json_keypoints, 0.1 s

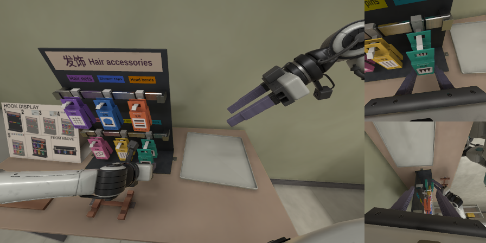R 406 -278 354, 33 56 -76, -80 59 8, 73. L 493 30 89, 59 -23 -77, -36 -93 0, 57. Base. Head -18 38. Camera 152 -27 577, 75 -24 -62, -31 -95 0
{"right": {"points": [366.3, -344.6, 445.3, 443.5, -305.6, 349.9, 369.0, -250.2, 357.8]}, "left": {"points": [421.9, 57.4, 181.5, 479.2, -5.8, 88.8, 507.1, 65.7, 89.0]}, "base": [0.0, 0.0, 0.000], "head": [-0.314, 0.664]}

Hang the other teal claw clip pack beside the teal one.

{"right": {"points": [366.6, -344.5, 445.4, 443.5, -305.5, 349.9, 369.0, -250.2, 357.9]}, "left": {"points": [439.6, 50.7, 186.4, 497.7, -10.7, 93.8, 524.1, 57.0, 94.0]}}
